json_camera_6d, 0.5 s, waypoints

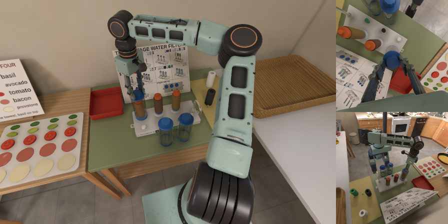R -142 -95 703, 0 62 78, -52 67 -53, 49. Base. Head -15 52. Camera 715, 0 -62 -78
{"arm": {"position": [-0.142, -0.095, 0.703], "rotation": [0.853, 0.407, -0.327, -0.522, 0.666, -0.533], "gripper": 0.049}, "base": [0.000, 0.000, 0.000], "head": [-0.267, 0.900]}

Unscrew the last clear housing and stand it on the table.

{"arm": {"position": [-0.144, -0.094, 0.703], "rotation": [0.730, 0.534, -0.427, -0.684, 0.570, -0.456], "gripper": 0.049}, "base": [0.000, 0.000, 0.000], "head": [-0.266, 0.899]}
